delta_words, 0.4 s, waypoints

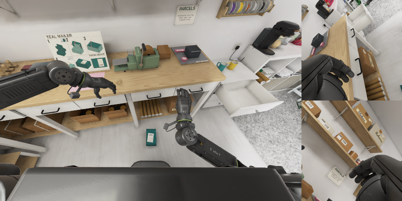R 141 416 317, 5 50 86, 3 -87 50, 61, tips 12 3 105, 18 76 105, 3 76 105, -10 76 102, -23 77 91. L -224 403 326, -4 100 6, -87 -1 -49, 60, tips 12 -3 104, 18 -76 105, 3 -76 105, -11 -76 102, -23 -77 91. Base. Head 0 54. Camera 1461, 0 81 58, 100 0 0

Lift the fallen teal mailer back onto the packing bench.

R down 112 close 1t500500500i500500500m500499500r500500500l500500500 L down 112 close 1t500500500i500500500m500500499r500500500l500500500 B500500500
